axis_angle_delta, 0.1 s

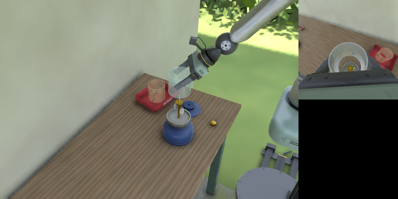R 497 300 319, 65 38 -66, 50 -86 0, 88. Base. Camera 117 1059 940, 43 -63 -65, -85 -53 -5

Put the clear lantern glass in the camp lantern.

position: 0.0 0.0 -0.4; gripper: 8.4
base: 0.0 0.0 0.0
